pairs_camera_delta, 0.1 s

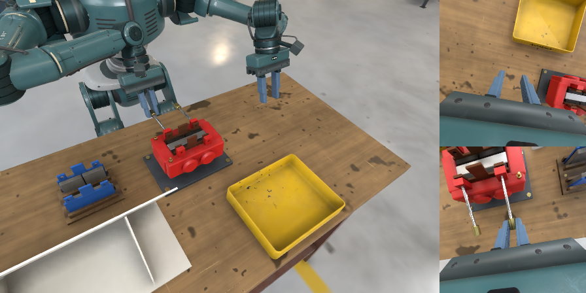R -196 -100 758, 16 87 47, -83 38 -41, 14. L 139 -142 740, 14 85 51, -83 38 -41, 34. Base. Camera 1480, 7 -67 -74

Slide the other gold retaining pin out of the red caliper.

R: position x=+0 y=+1 z=+1 rotation rx=-0.6 ry=+0.2 rz=-0.2 grip=-13 | base forward=+0 left=+0 turn_left=+0.0
